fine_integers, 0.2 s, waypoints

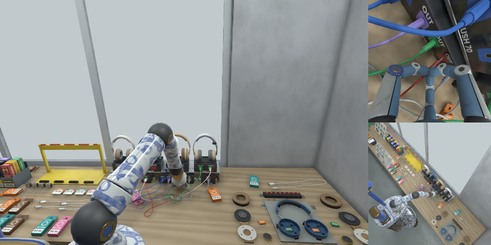R 675 -161 32, 58 -2 -81, 38 -87 30, 1, tips 0 -10 133, 6 3 130, -8 6 134. Base. Camera -318 -284 784, 94 8 -33, 7 -100 -4
67474,-16117,3207,27467,6991,8746,136,0,-973,13345,578,296,12976,-797,571,13440,0,0,0

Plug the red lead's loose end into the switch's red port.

67701,-16223,3107,27462,6939,8754,0,0,-383,13037,443,279,12961,6,-10,12774,2,20,0
